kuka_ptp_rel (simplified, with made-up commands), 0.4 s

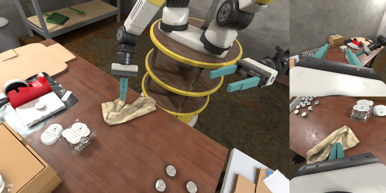R joints -33 58 -43 124 129 55 33, 626 -50 53, 53 41 -74, 61 -79 0, 2. L joints 44 24 -4 138 95 76 -3, 524 261 291, 81 -57 -15, -58 -78 -24, 71. Camera 973 244 586, -59 -31 -75, -59 80 13

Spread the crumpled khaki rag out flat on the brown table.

R: PTP_REL {A1 3.36, A2 -5.63, A3 -3.73, A4 -11.55, A5 -25.68, A6 1.71, A7 11.17}
R: GRIP(0.6)
L: PTP_REL {A1 -9.65, A2 1.80, A3 3.79, A4 4.99, A5 14.07, A6 -13.27, A7 -4.45}
L: GRIP(49.3)
